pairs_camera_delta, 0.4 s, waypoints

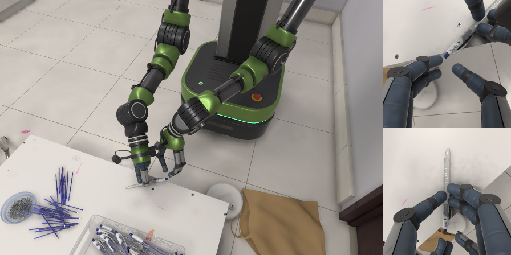R -160 178 823, -3 82 57, -38 -54 75, 0, tips 0 -9 145, 12 8 146, -12 7 147. L -77 147 846, -12 94 32, -80 -28 52, 14, tips 0 16 146, 12 -15 146, -12 -15 146. Camera 1054, 3 -61 -79

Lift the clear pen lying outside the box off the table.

R: position x=+1 y=+1 z=+2 rotation rx=+0.2 ry=+0.0 rz=-0.1 thumb thumb_x=+0 thumb_y=+3 thumb_z=-1 index index_x=+0 index_y=-2 index_z=+0 middle middle_x=+0 middle_y=-3 middle_z=-1 | L: position x=-2 y=+20 z=+2 rotation rx=+0.0 ry=+2.4 rz=+2.9 grip=-2 thumb thumb_x=+0 thumb_y=-1 thumb_z=+0 index index_x=+0 index_y=+1 index_z=+0 middle middle_x=+0 middle_y=+1 middle_z=+0
